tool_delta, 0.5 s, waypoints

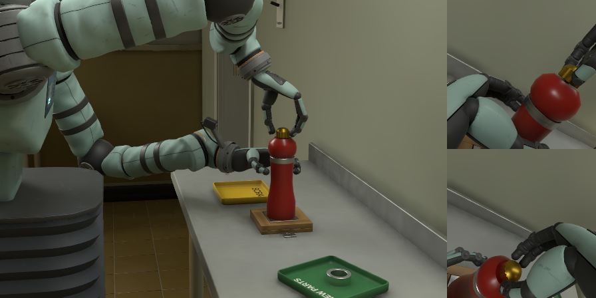R 112 238 1179, 0 100 1, 95 1 -31, 28, tips 13 19 104, 20 60 105, 5 60 105. L 110 317 1187, 42 12 -90, -90 0 -43, 54, tips 13 -6 104, 20 -72 106, 5 -73 105. Base. Camera 428, 0 23 97, 100 0 0

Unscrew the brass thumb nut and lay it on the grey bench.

R502499499499499576501t500500500i500500500m500500500 L500500499500500500501t500500500i500500500m500499500 B500500500
